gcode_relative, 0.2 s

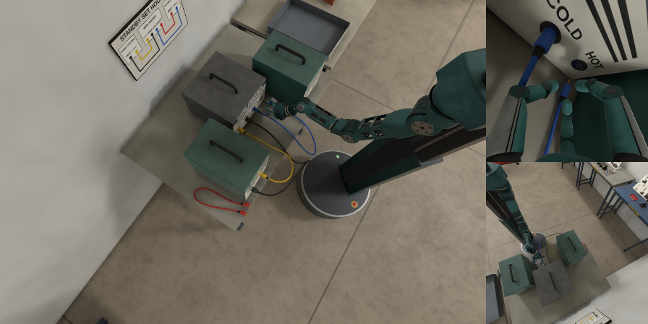R 462 -434 861, 32 -74 -59, -67 -62 41, 33, tips 0 -25 152, 21 12 152, -22 13 152. Base. Camera 735 234 2102, -4 -29 -96, -98 22 -3

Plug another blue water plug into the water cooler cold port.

G91 G1 X-6.8 Y-19.7 Z-3.5 A0.0 B0.0 C0.0 S33.3
